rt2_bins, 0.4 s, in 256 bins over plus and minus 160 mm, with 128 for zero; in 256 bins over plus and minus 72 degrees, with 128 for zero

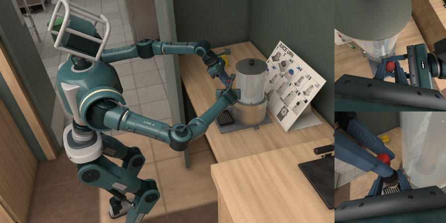R 645 -139 180, 41 76 -50, 88 -47 0, 38. L 646 -143 238, 42 -37 -83, -66 -75 -1, 22. Base. Camera 23 -1208 1080, 21 75 -63, 93 -36 -12

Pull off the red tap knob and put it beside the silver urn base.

0 128 128 128 128 128 128 190 131 170 133 128 129 129 255 128 128 128
